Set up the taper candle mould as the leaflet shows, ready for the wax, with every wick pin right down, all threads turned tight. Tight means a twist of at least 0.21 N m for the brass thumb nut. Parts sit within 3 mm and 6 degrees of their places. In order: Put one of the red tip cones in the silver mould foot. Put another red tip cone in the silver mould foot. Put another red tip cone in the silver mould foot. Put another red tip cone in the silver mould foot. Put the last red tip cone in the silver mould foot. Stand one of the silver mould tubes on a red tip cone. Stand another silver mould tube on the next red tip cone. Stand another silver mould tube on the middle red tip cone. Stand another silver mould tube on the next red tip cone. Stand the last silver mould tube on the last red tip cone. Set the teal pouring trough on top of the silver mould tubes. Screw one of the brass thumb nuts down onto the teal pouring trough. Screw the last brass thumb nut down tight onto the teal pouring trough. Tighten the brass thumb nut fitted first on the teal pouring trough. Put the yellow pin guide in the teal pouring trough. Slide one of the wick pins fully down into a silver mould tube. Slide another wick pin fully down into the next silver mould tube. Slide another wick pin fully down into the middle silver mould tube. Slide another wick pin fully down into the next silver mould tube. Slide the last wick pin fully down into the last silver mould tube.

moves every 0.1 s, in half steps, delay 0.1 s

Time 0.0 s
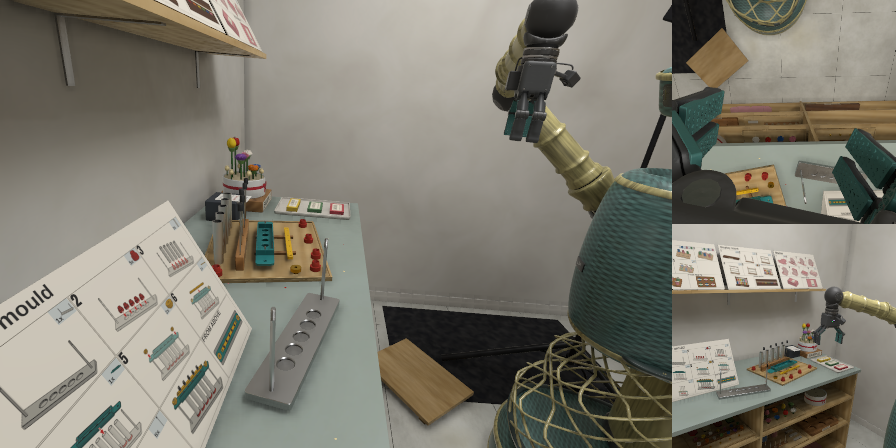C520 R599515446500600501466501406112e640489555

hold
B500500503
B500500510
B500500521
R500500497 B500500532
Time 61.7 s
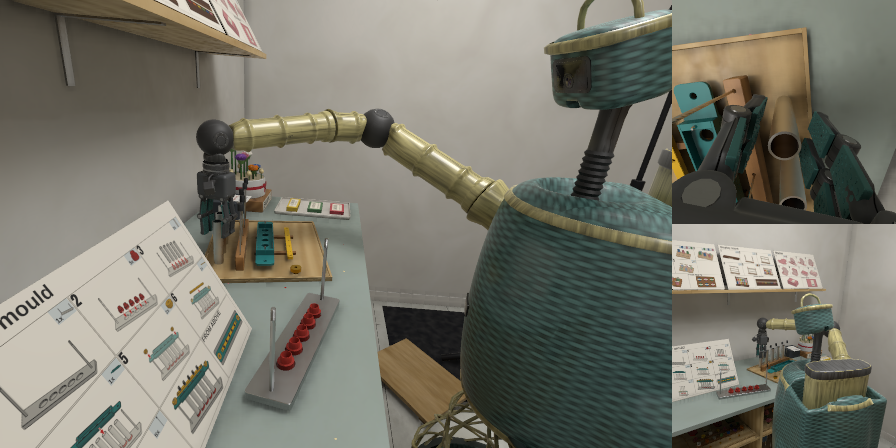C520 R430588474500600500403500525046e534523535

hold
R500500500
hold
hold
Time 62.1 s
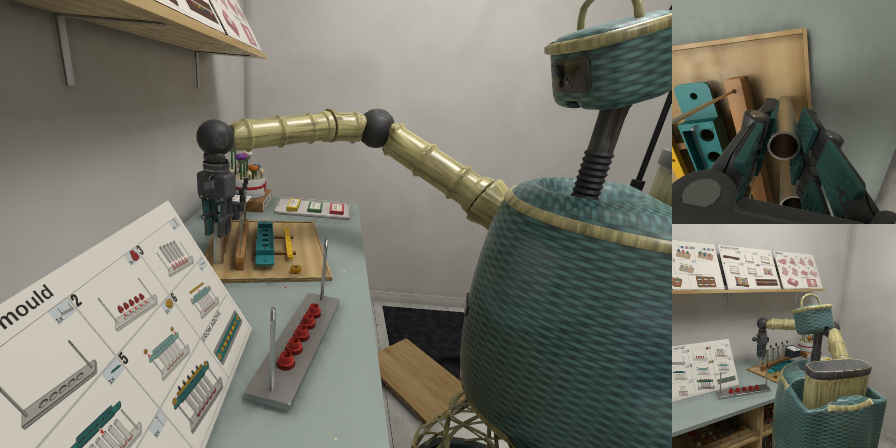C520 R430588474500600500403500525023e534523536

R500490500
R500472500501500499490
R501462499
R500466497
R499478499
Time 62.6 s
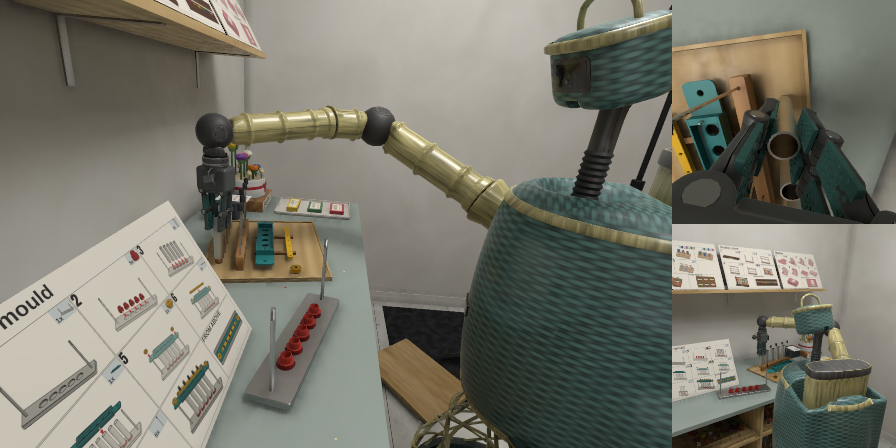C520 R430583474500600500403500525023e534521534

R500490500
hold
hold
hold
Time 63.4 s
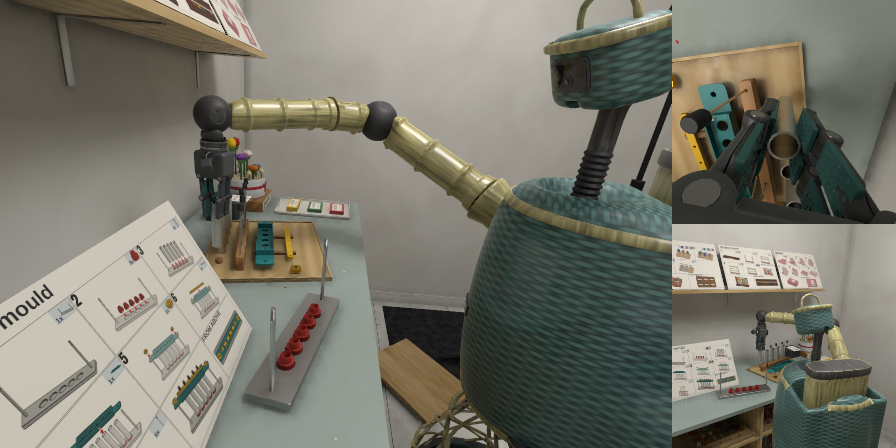C520 R431571468500600500403500525023e534516530

R537456413500502500500
R561466417
R577474427
R587480434
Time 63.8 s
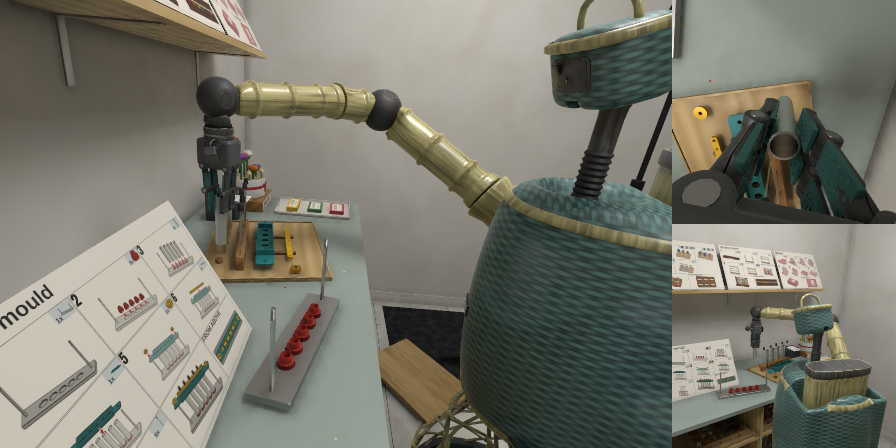C520 R442564450499600501403499526023e537508526

R593486439
R595490442
R597494444
R598500445
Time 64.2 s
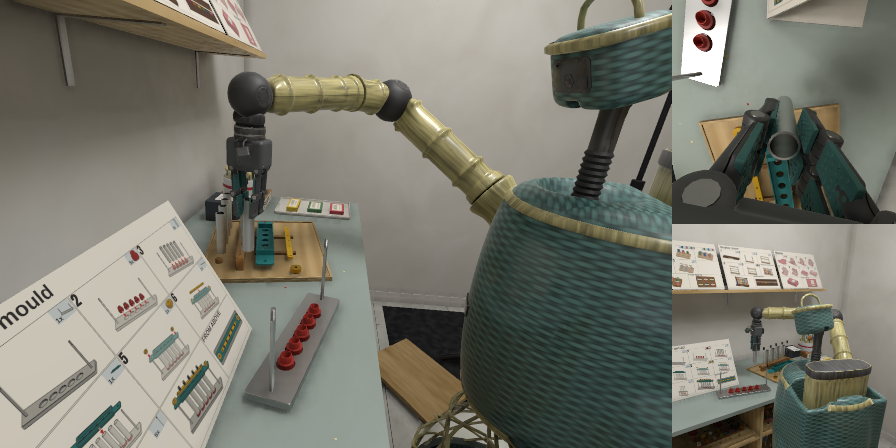C520 R463562438499600501403499526023e543501528

R600504446499502499500
R598508448
R597516446
R591526446497500497500
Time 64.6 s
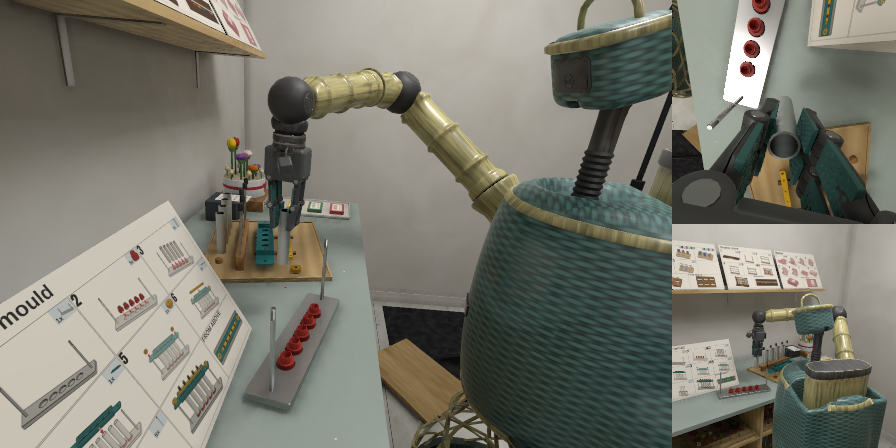C520 R484564426499600500404499527023e548495528

R576536457
R558542467
R534542480
R515536490
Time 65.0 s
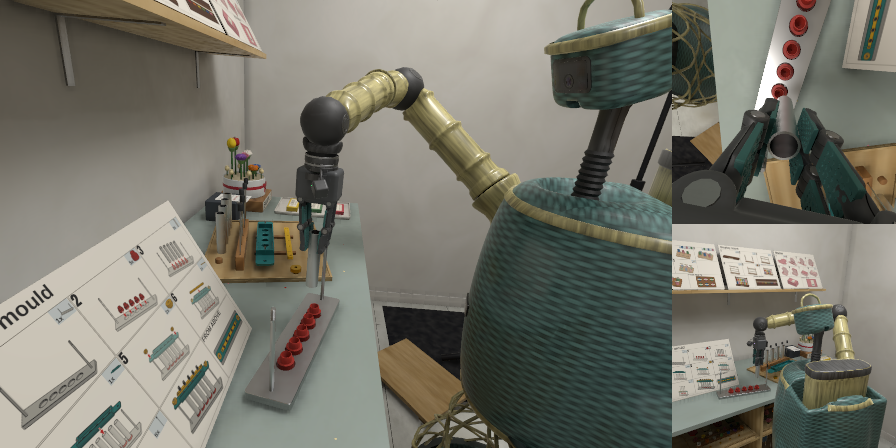C520 R497572419500600500404500527023e548494527

R504520499
hold
hold
hold
R501508499
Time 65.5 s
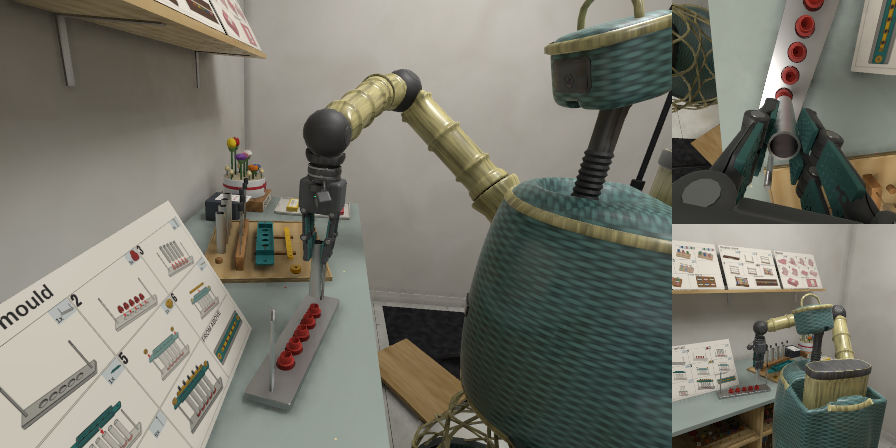C520 R497575419500600499404500527023e547495527

R501518499
R501524499
R500524500
R500520500
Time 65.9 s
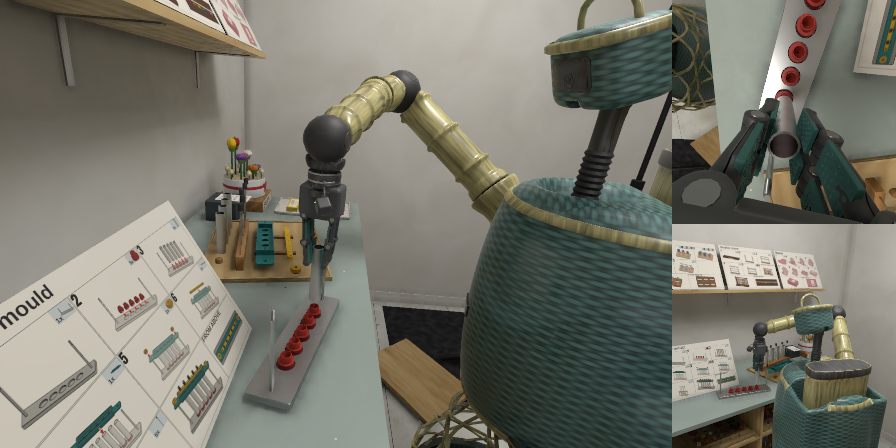C520 R497579419500600499404500527023e546497527

R500516500
R500512500
R500510500
R500512500
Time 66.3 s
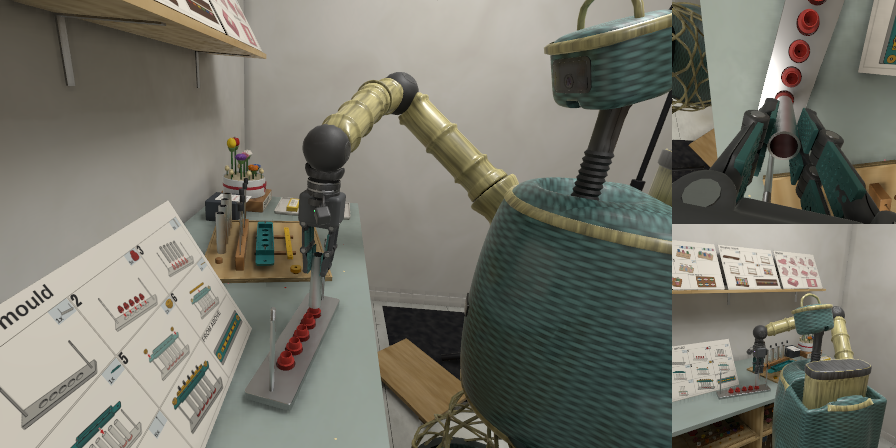C520 R497582419500600499404500527023e545498527

R501514499
R501514499
R500512500
hold
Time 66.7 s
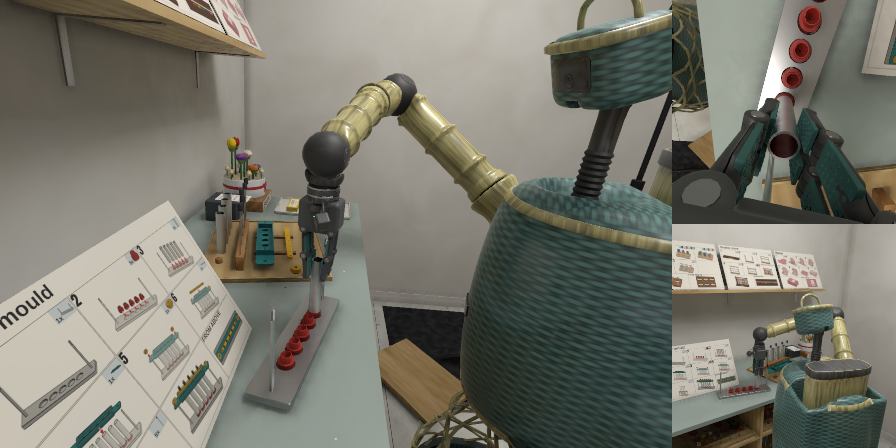C520 R497585419500600499404500527023e544499527

R500504500
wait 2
R500504500500500500511
R500502500
hold
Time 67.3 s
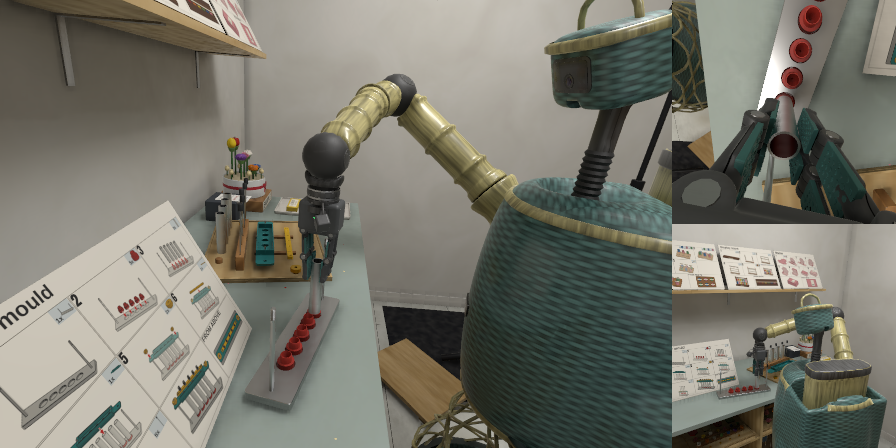C520 R497585419500600499404500527030e544499527

hold
hold
hold
R500468500
R499436501
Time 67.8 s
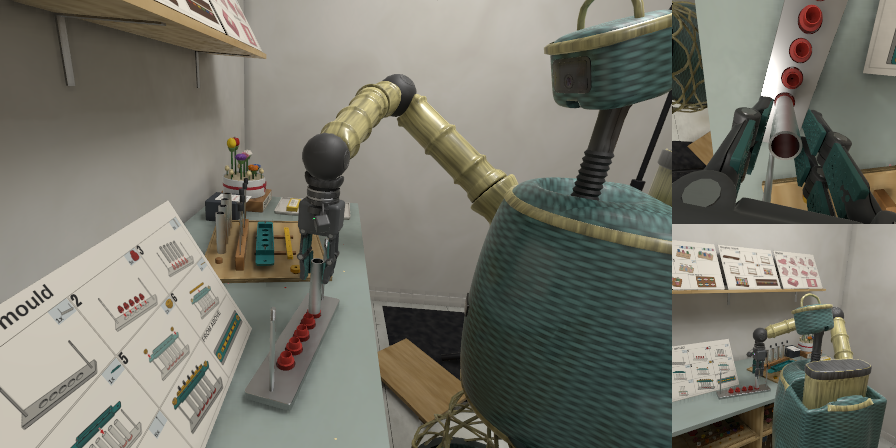C520 R497585419500600499404500527034e545498527

R489418511
R475420526501500501512
R455432546
R441446563
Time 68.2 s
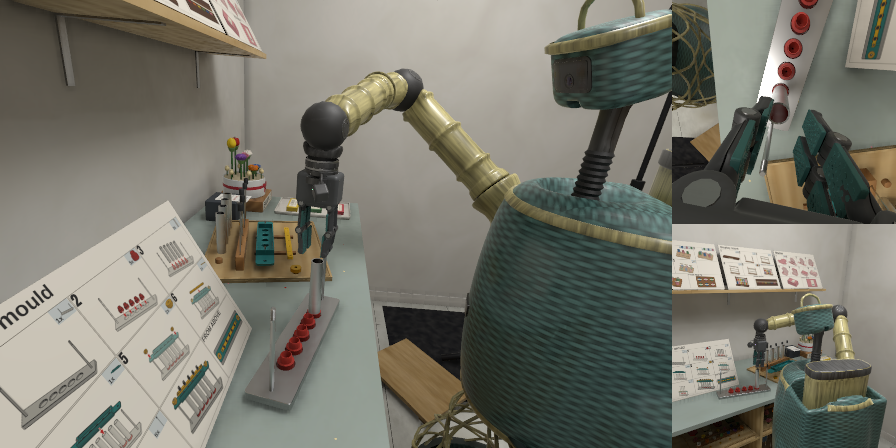C520 R493568423499600500404499527040e550494530

R430462572501500499500
R427472574
R427480574
R425482577
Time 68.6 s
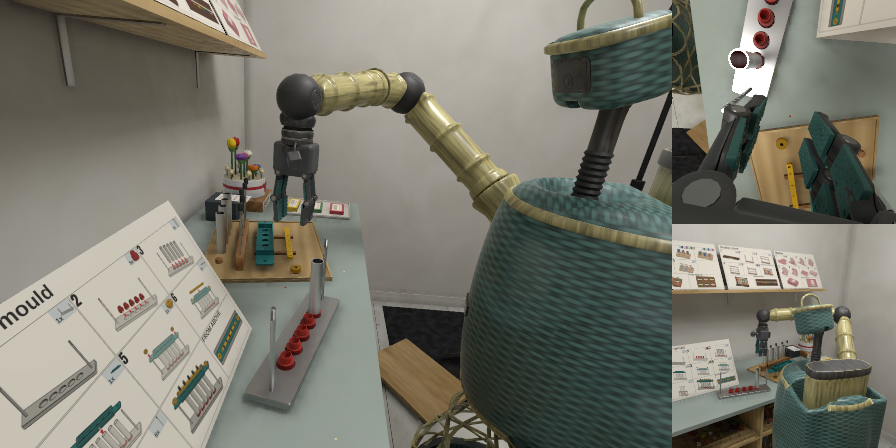C520 R479560438500600499404500527046e552498535

R423486579
R423490576
R423494573
R420494573
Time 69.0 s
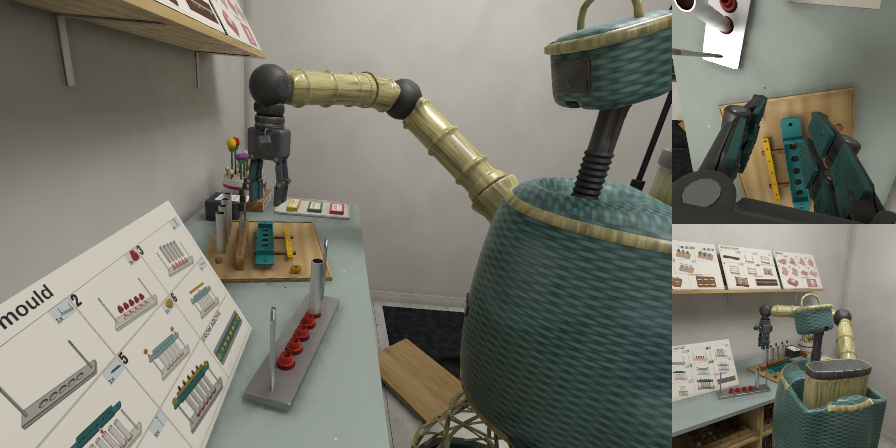C520 R462556455500600499404500527046e550503538

R419498575
R417500573
R419502572501498501500
R422510572
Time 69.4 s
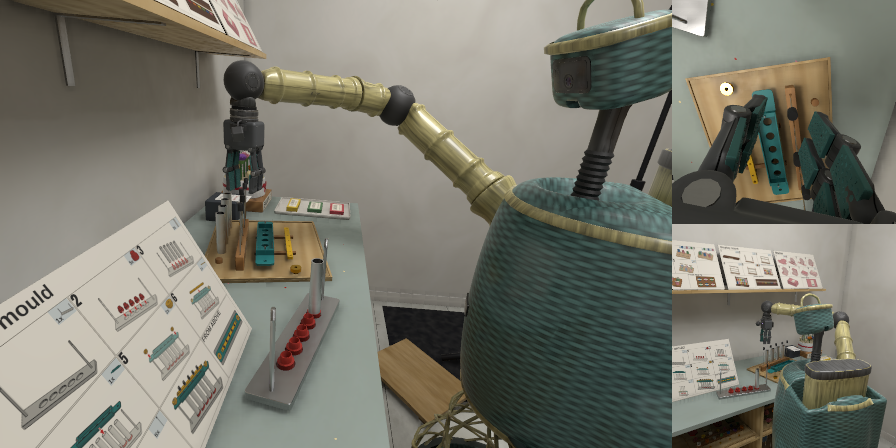C520 R445555471500600499404501526046e545508536

R426524573
R434538570
R454550556
R474558539503498503500
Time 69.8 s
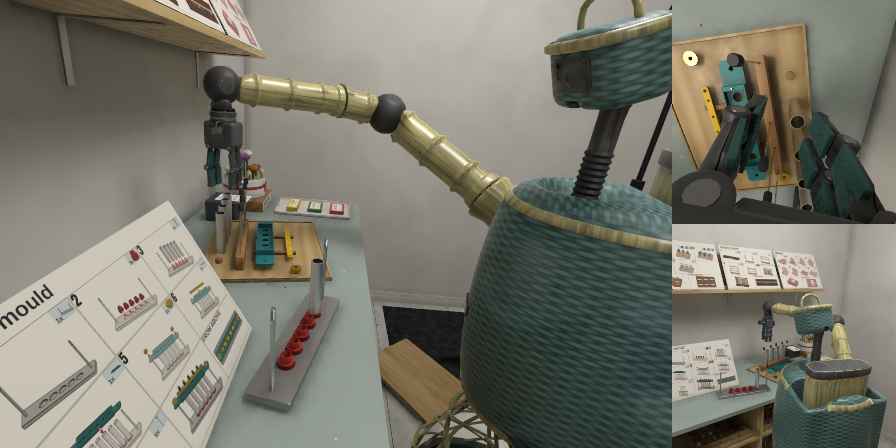C520 R430561486501600499403501526046e539515536

R488552521
R494538509
R499518501500500500500
hold
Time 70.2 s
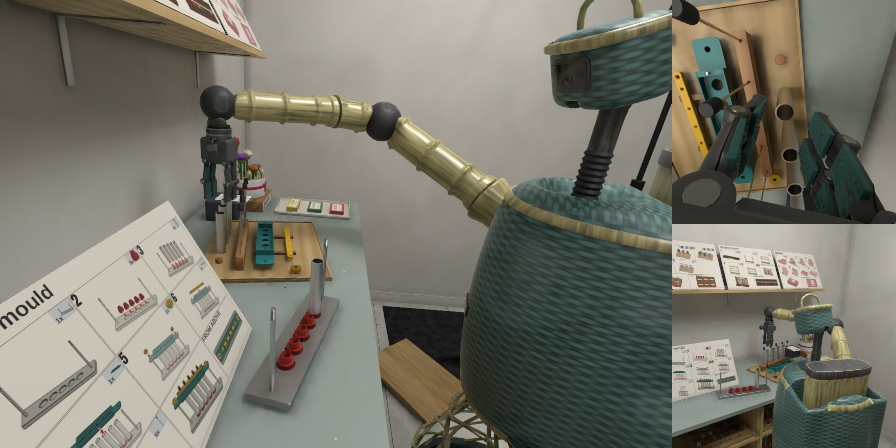C520 R427571490500600500403500525046e538519538

R500500500
hold
R500506497
R500528497
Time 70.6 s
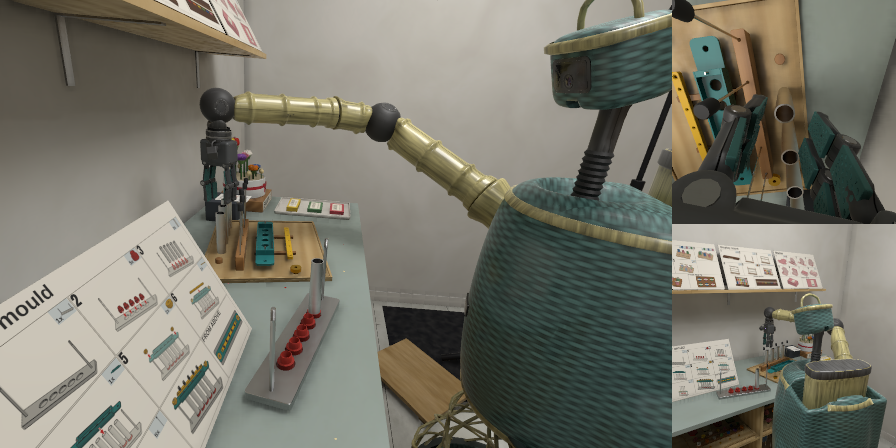C520 R427571490500600500403500525046e538519538

R499554499
R499566501
R500560500
R501546499
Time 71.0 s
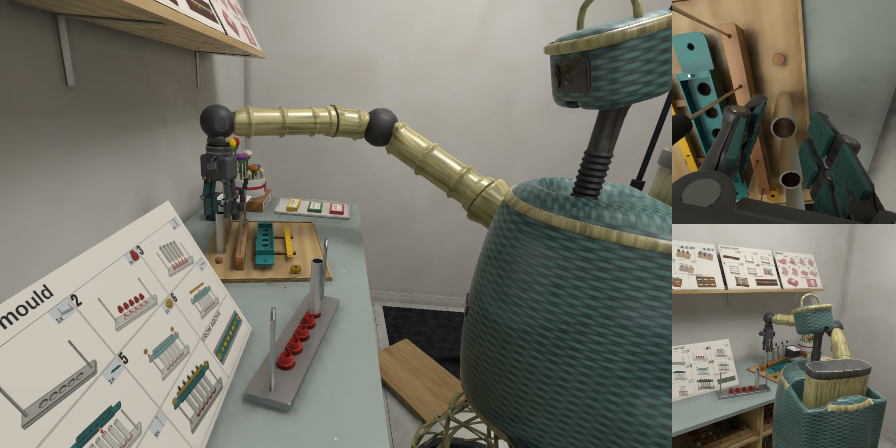C520 R427584490500600500403500525046e537524540

R501534499
R500518500
hold
hold
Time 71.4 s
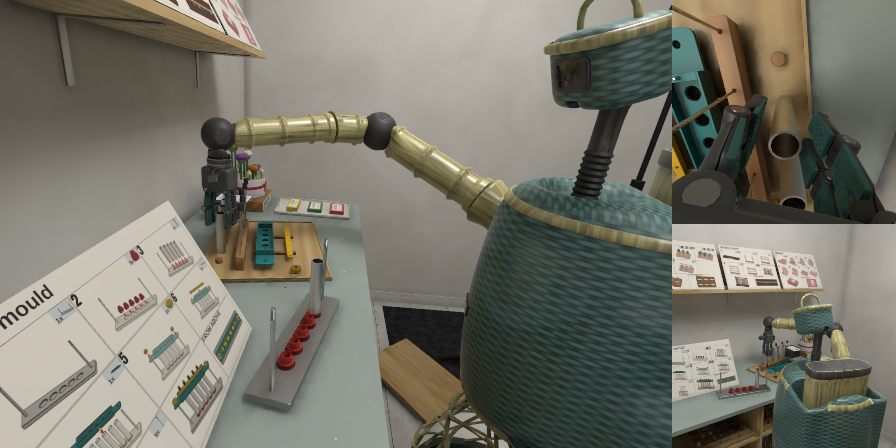C520 R427588490500600500403500525046e537526541

R500498497500500500470
hold
hold
R500500500
R500498500
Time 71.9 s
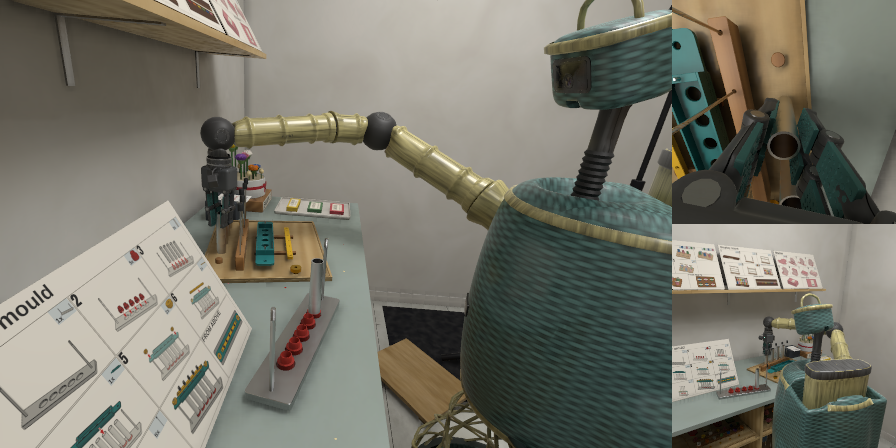C520 R427588490500600500403500525023e537526541

R500482500
R501464499500500500490
R501460499
R500470500
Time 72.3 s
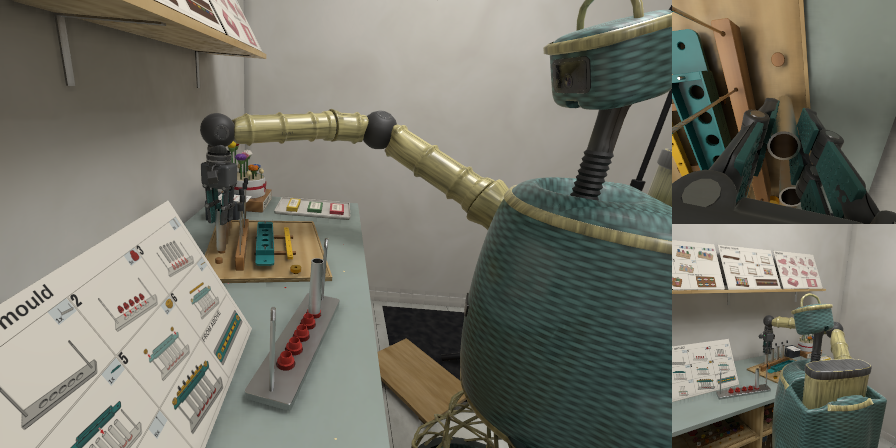C520 R427583490500600500403500525023e537523540

hold
R500496500
hold
hold
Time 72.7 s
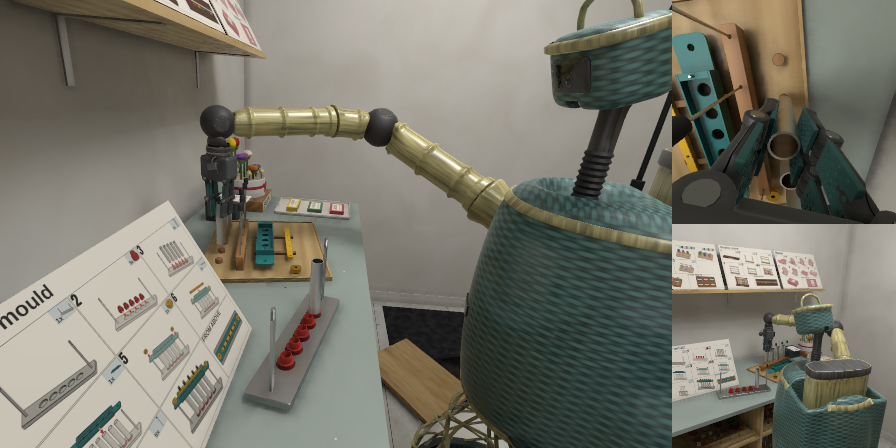C520 R427581490500600500403500525023e537523539

R500470492
R503440480
R506424453
R509428428503500500500
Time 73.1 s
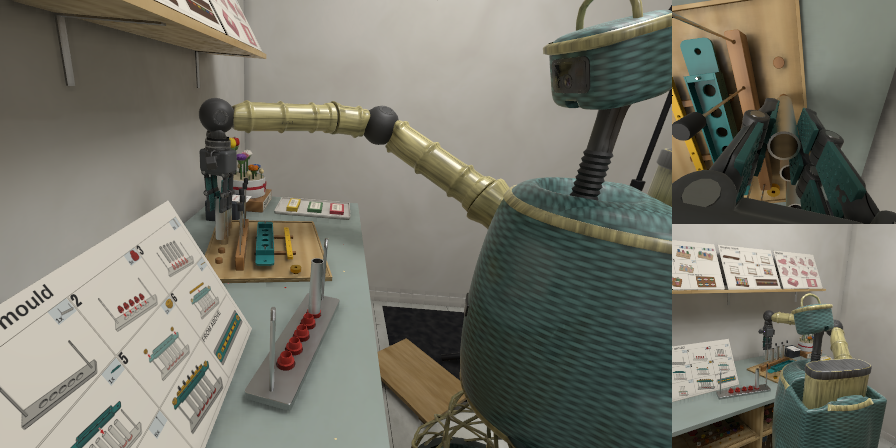C520 R427573487500600499403500525023e537518536

R519440412
R530452406
R544466406
R553478406
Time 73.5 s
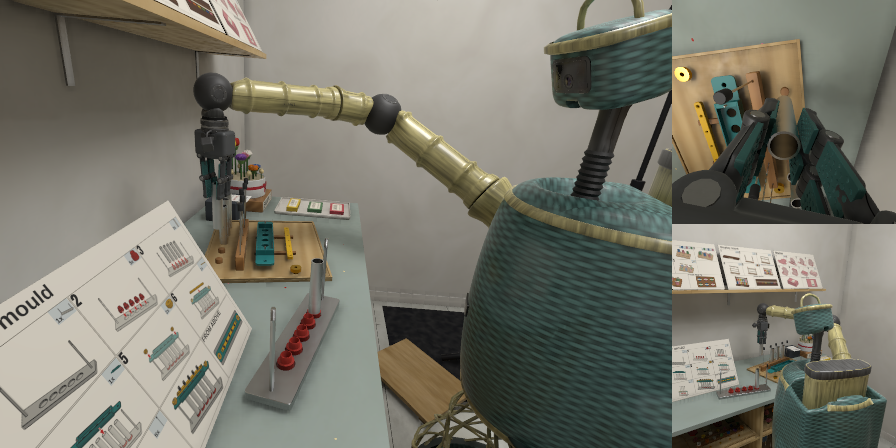C520 R433561468500600501403499525023e537510529

R560488407
R564494409497500500500
R567500411
R570502414
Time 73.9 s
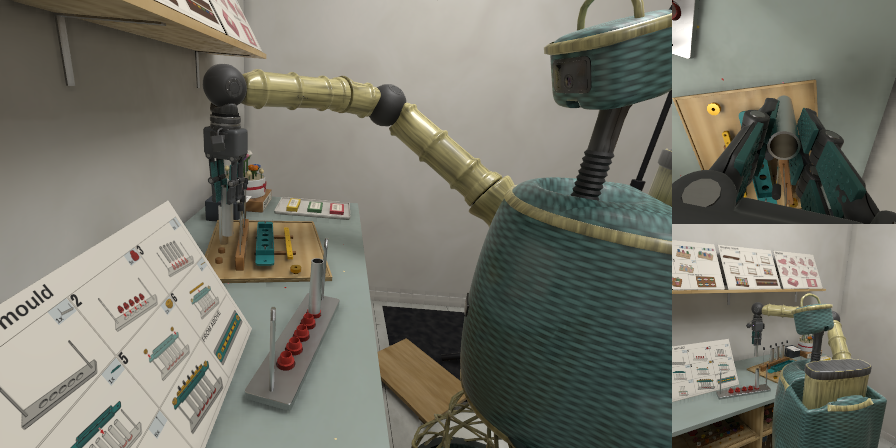C520 R446559449499600501403499525023e539504526

R571502416
R574502418499502499500
R577502421497502500500
R580502421
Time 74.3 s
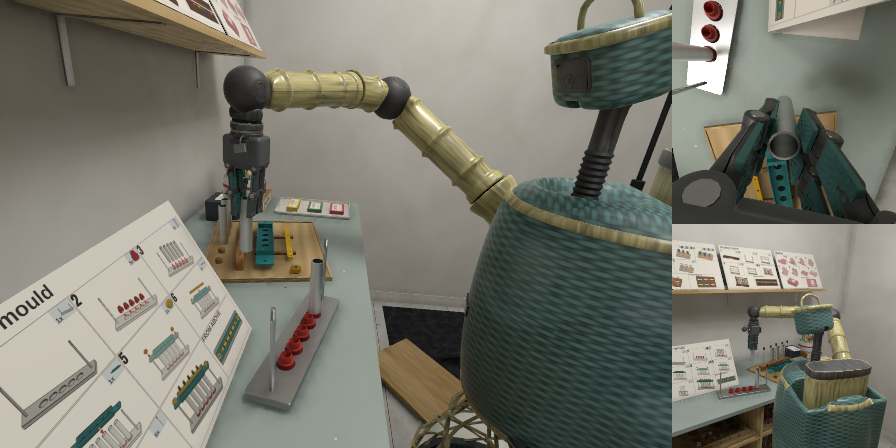C520 R461559431499600501403499526023e541499522

R582506424
R583512427
R587522439
R587532454
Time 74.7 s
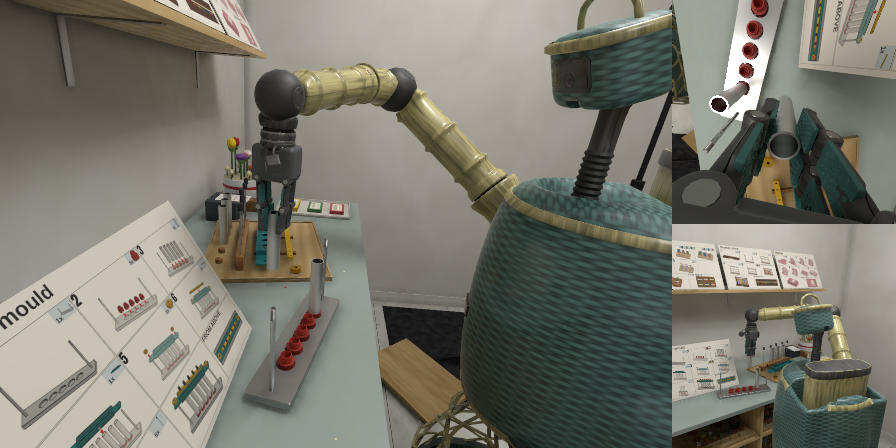C520 R479562415499600500403499526023e543493518

R575542469
R555550481
R531548491
R514536497
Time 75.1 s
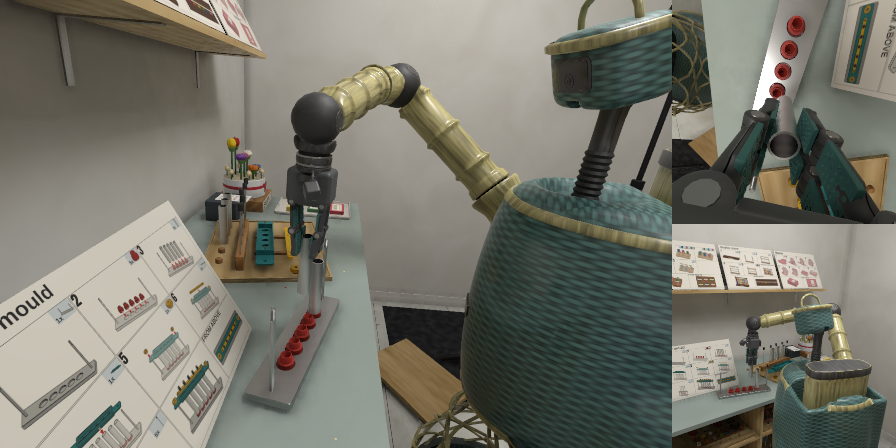C520 R494571409499600500403499526023e543493518

R504518499
R501506499
hold
hold
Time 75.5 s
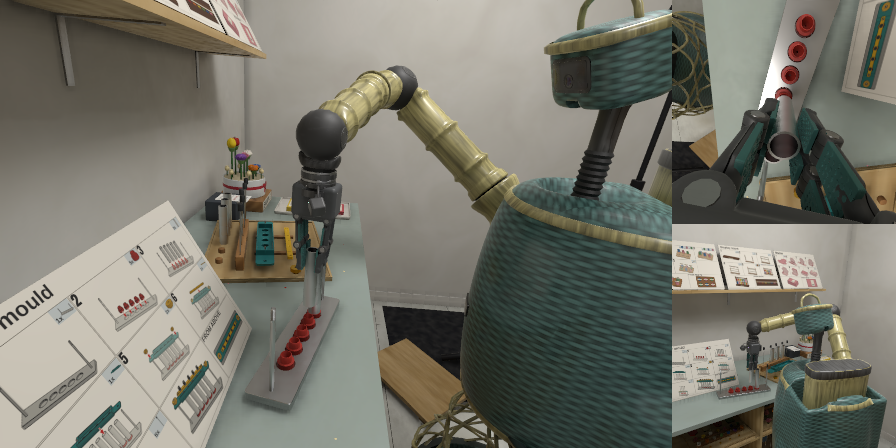C520 R495575409499600500404500526023e542494518

R500508500
R500518500
R500524500
R500524500
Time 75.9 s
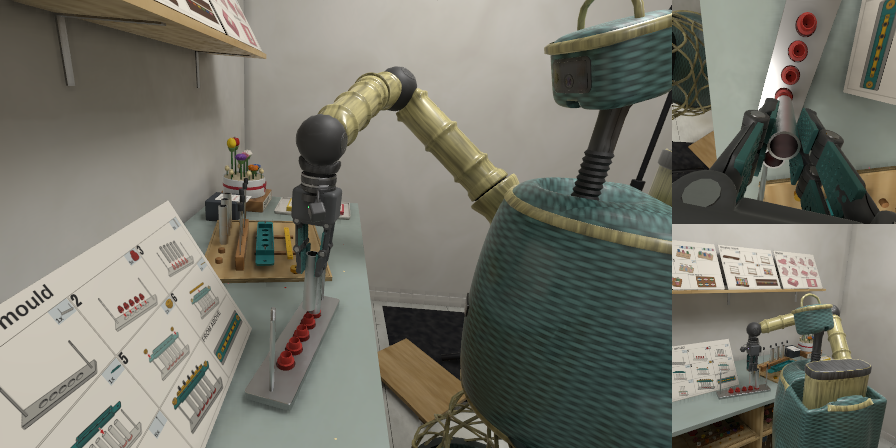C520 R495578409499600500403499526023e541495518

R501520499
R500514497
R500512500
R500512500
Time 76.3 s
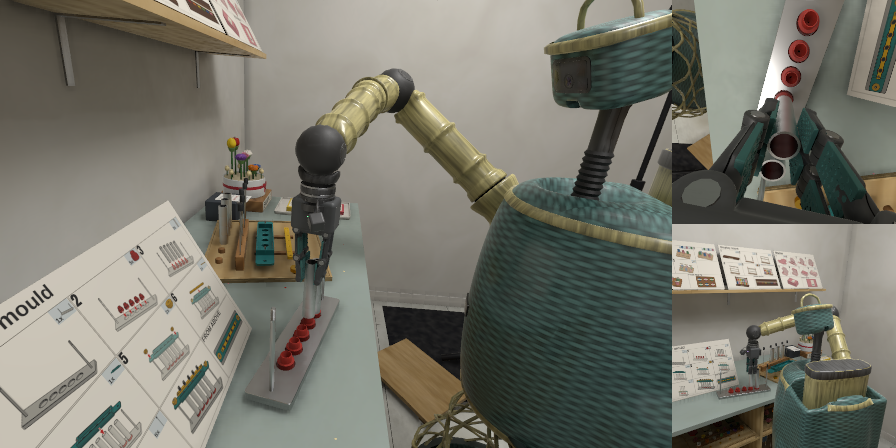C520 R495582409499600500403499526023e540496518

R500512500
R500512500
R500514500
R500512500
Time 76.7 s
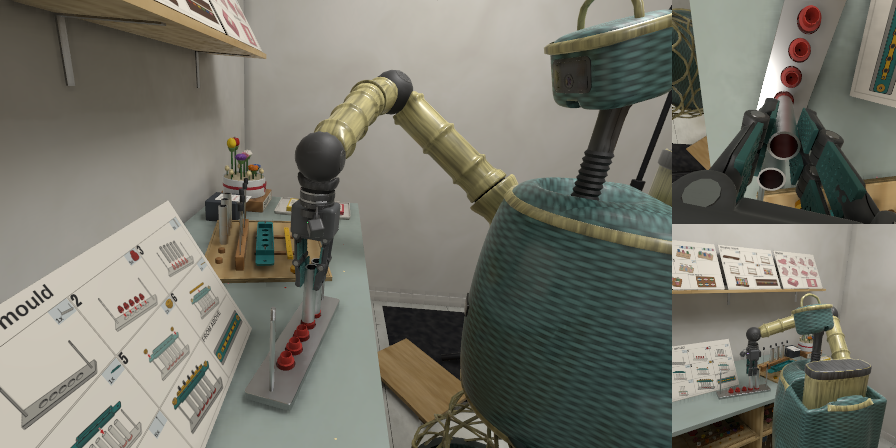C520 R495585409499600500404499526023e539497518

R500506500
hold
hold
R500504500500500500511
hold
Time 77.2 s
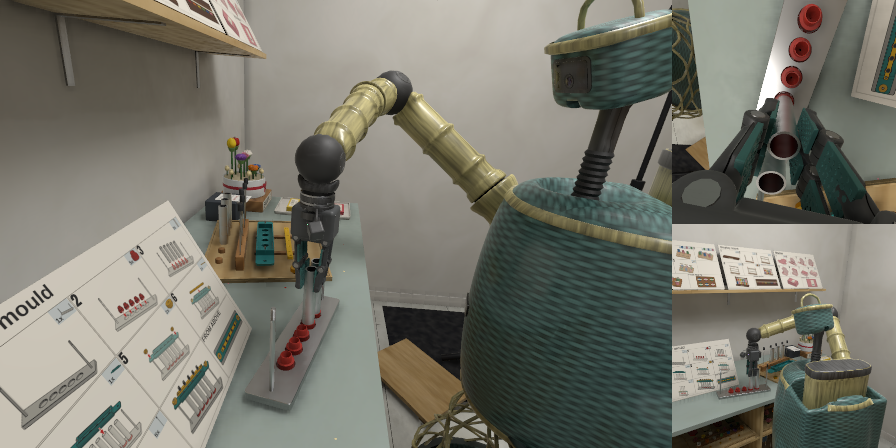C520 R495585409499600500404500526023e539497518

R499502499
hold
hold
hold
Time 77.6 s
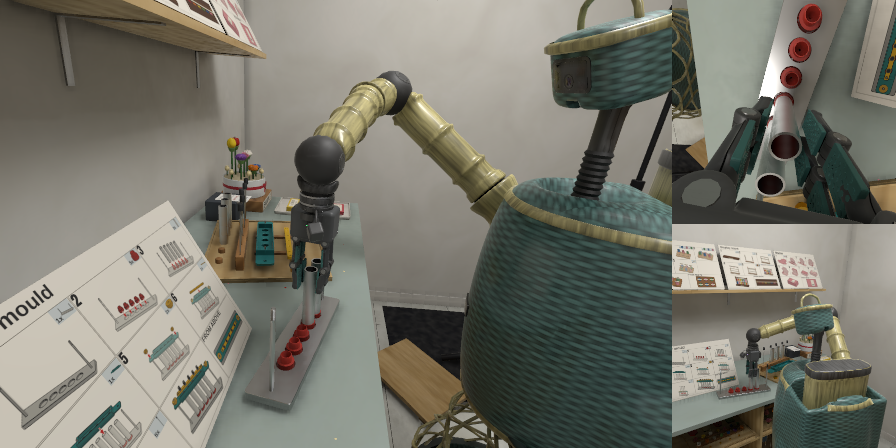C520 R494585409499600500404499526034e539497518

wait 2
R501470499
R500440503
R493426513
R481430526501500499512
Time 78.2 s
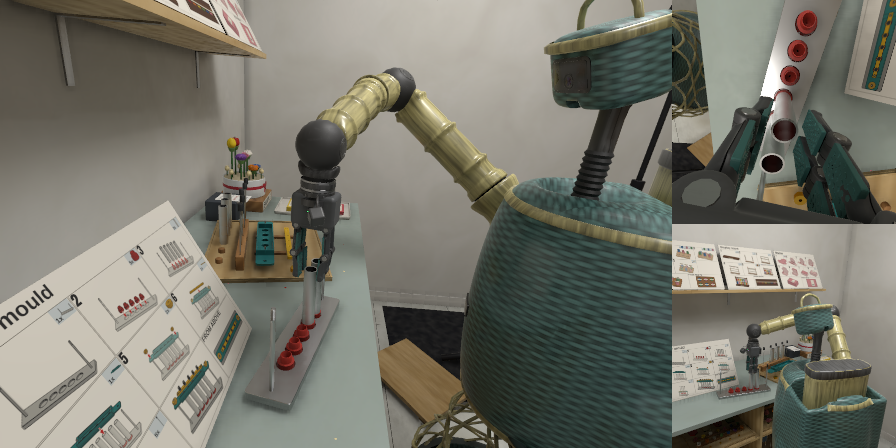C520 R494575410499600500404499526034e542494519

R460438544
R444448563
R439460574
R436468577
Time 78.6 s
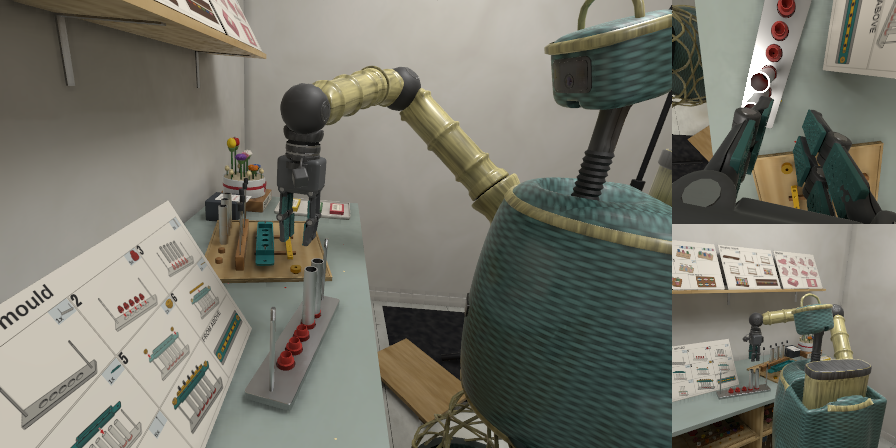C520 R483563423500600500403500526035e546495525

R435476579
R433480580
R433484583
R433486580
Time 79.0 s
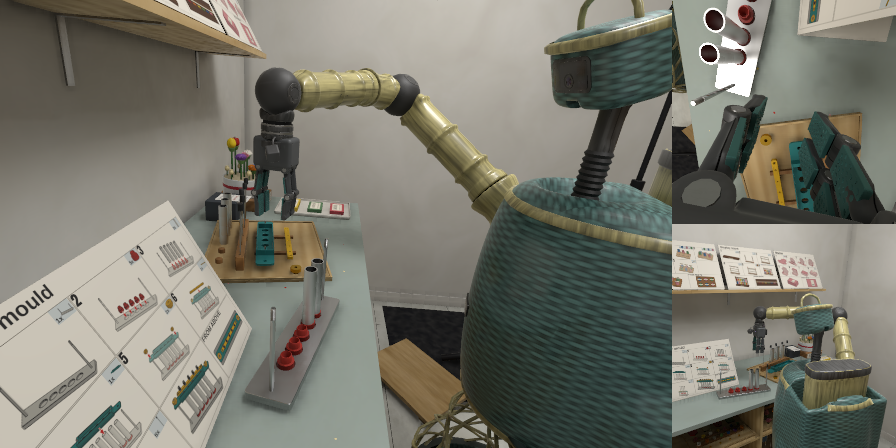C520 R469558440500600499403500526046e547499532

R435490581
R435492581
R433492583
R435492584
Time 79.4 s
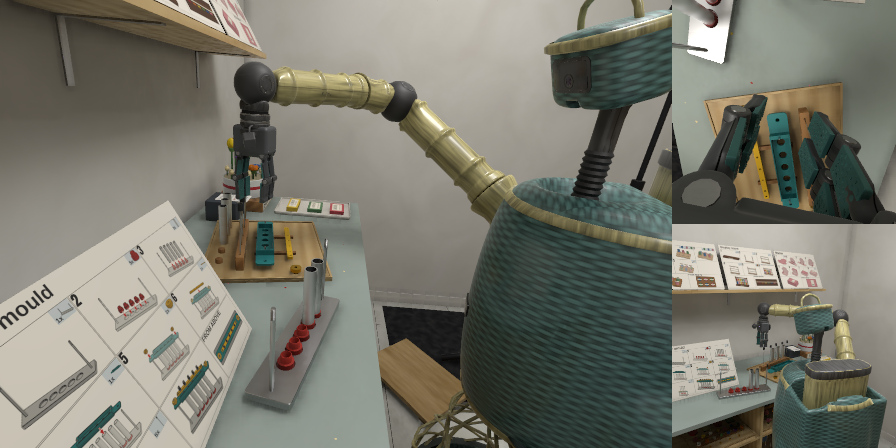C520 R454556458500600499403501526046e547504535

R437494584
R439496586
R437498587
R436500586503498500500
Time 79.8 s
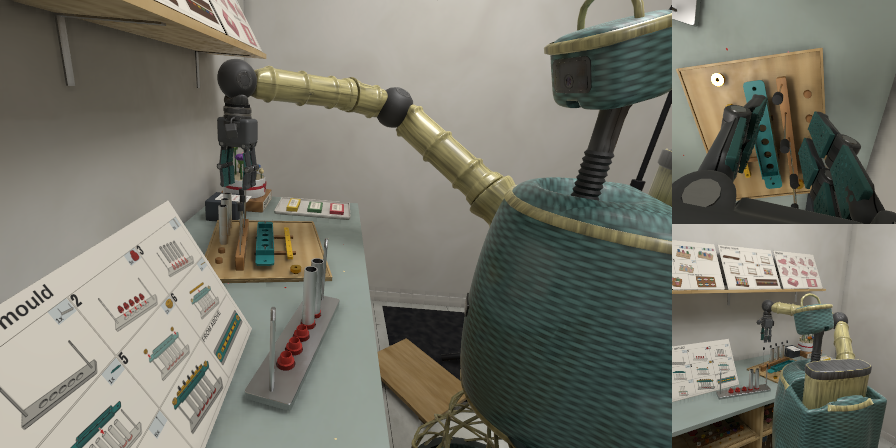C520 R441555476500600499403501526046e545508537

R439506586
R442516586
R450528586
R461542580
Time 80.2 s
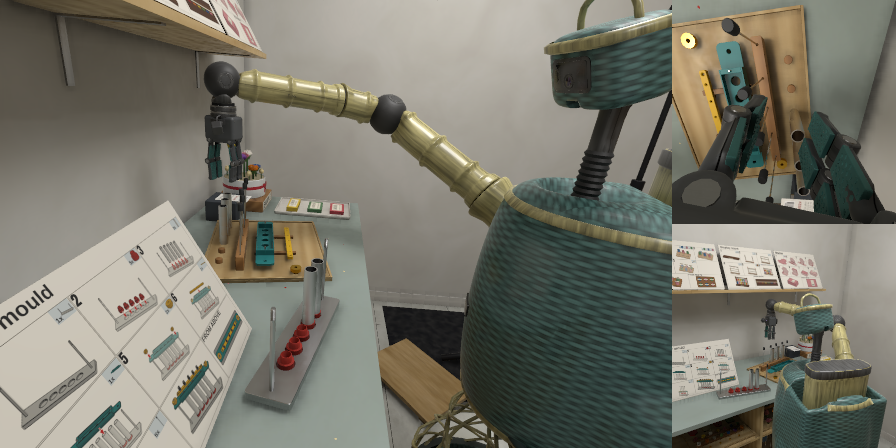C520 R428558495501600499403501525046e540514537

R474552564
R486556545501498501500
R493548524
R497534509
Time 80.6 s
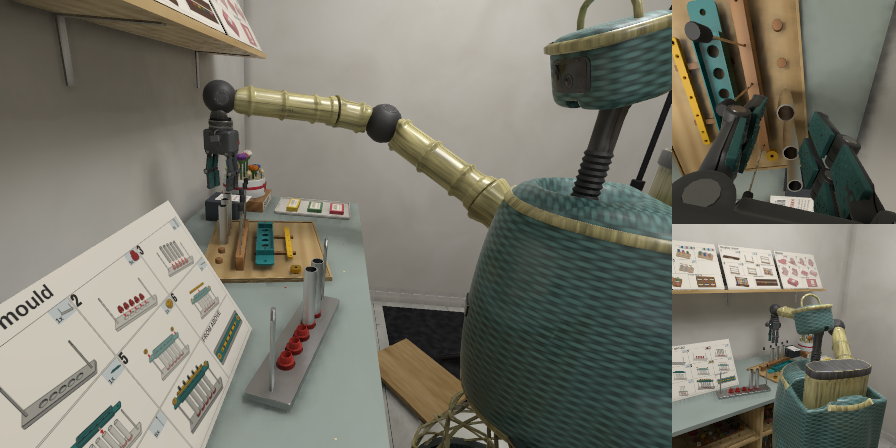C520 R425569506501600500403501524046e539521541

R500518500
hold
hold
hold
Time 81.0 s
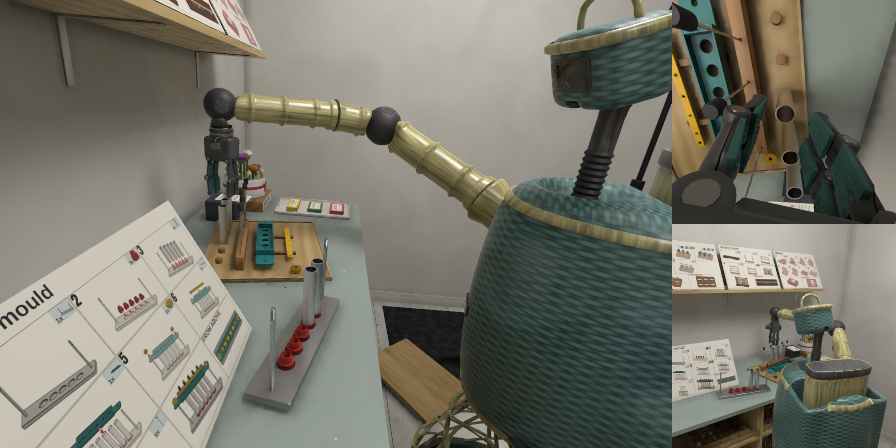C520 R425571506500600500403500524046e540522541

R499528499
R499556499
R499570499
R500562500
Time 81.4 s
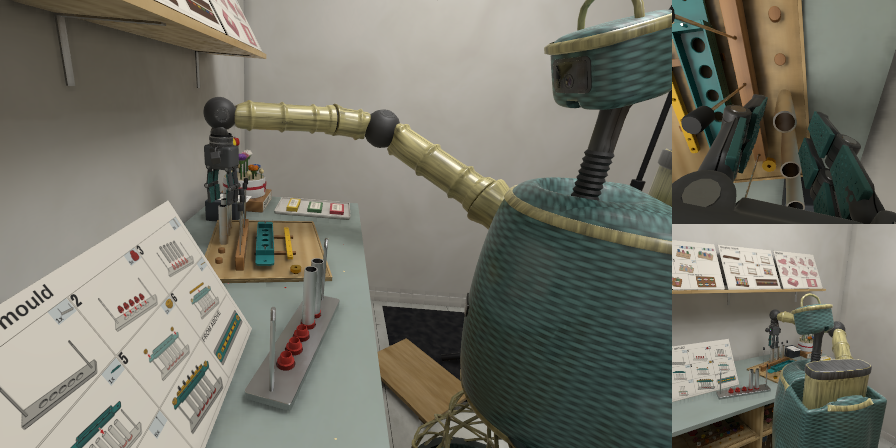C520 R424581506501600500403501524046e539525543

R500546500
R501532499
R501518499
hold
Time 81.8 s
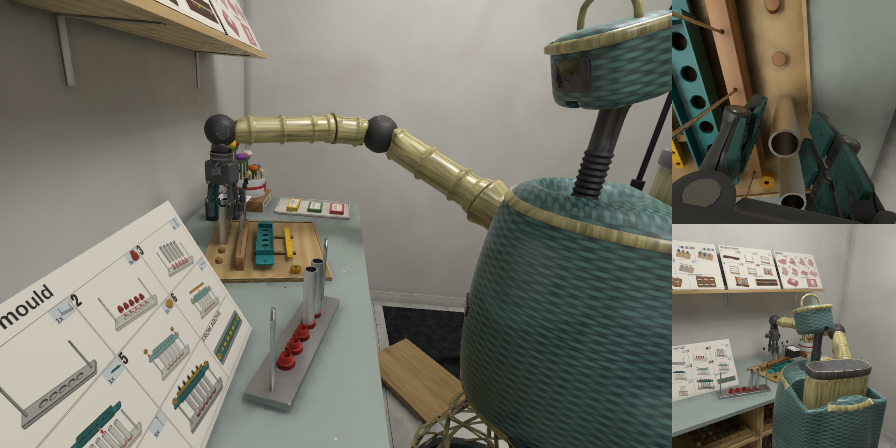C520 R424589506501600500403500524046e539529544

hold
R500498497500500500470
hold
hold
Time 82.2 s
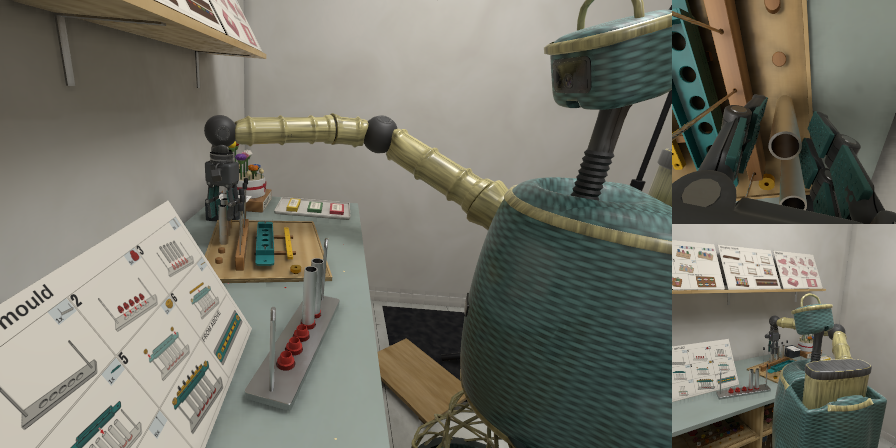C520 R424588506500600500403500524029e539529544

hold
R500500500
hold
R500488500
R500470500500500500490
R501462499
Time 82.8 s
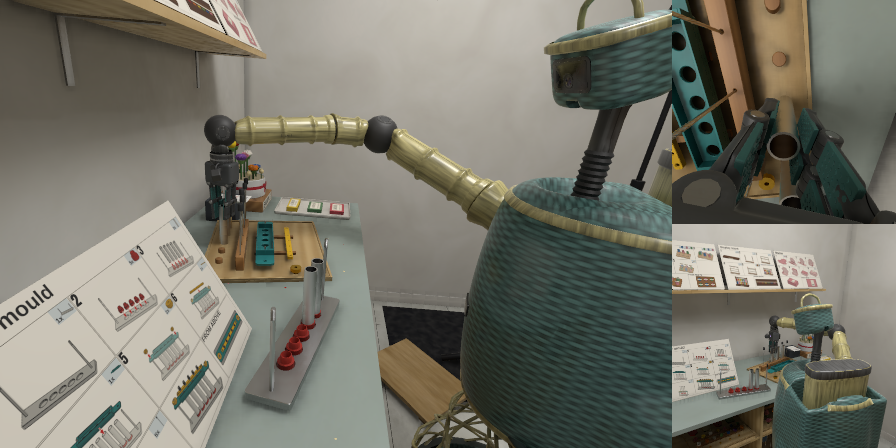C520 R424587506500600500403500524023e539527544

R501468499
R500480500
hold
R500496500
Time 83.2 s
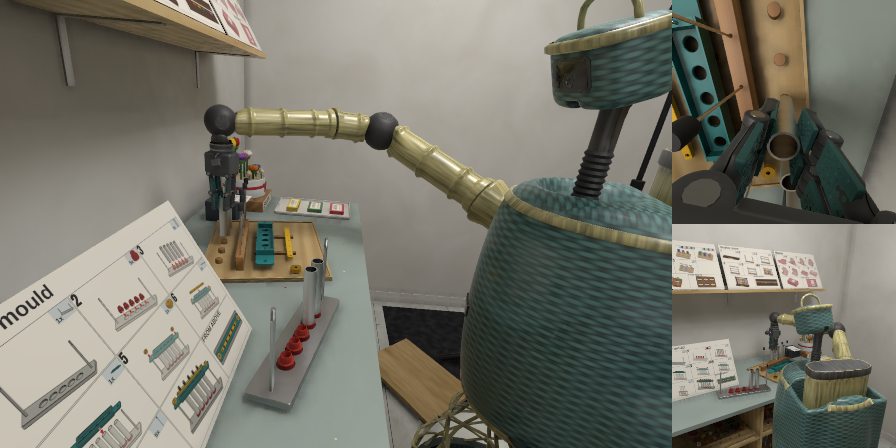C520 R424581506501600500403501524023e539526543

hold
hold
hold
R500474486
R502448469
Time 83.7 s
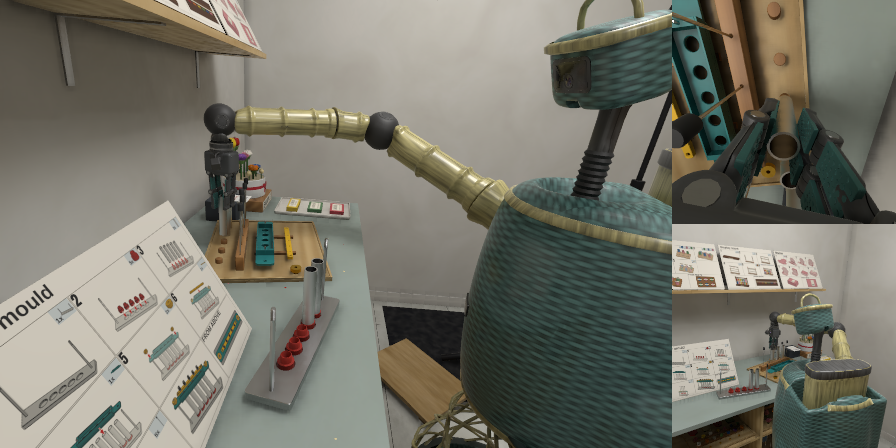C520 R424579505501600500403501524023e539525542

R505438441501500501500
R505448415
R506462400500502500500
R510472398
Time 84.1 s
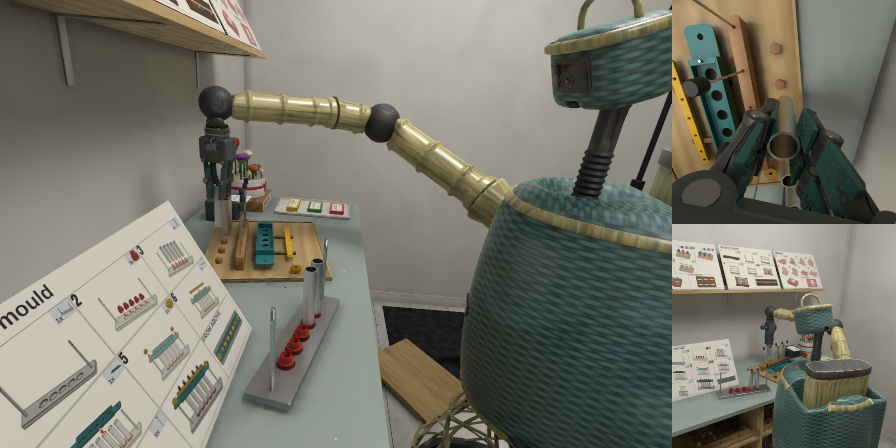C520 R425568489500600500403500525023e537518535

R517482397
R520488396499500501500
R524494395
R531494396
